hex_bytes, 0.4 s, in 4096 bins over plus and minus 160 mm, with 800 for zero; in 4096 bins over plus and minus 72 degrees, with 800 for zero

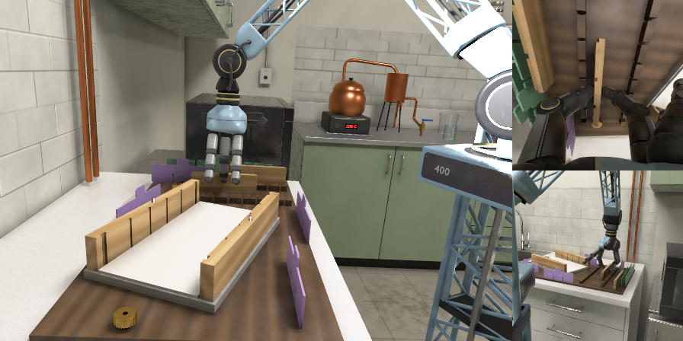R -67 266 934, -1 100 -6, 3 -6 -100, 10, tips 0 -18 176, 30 125 157, 0 15 178, -30 125 157. Camera 331, 2 26 96, 100 -6 0

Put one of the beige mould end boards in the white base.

7FF8007FA800800800FFF80090477C8007A2854800671710800795857
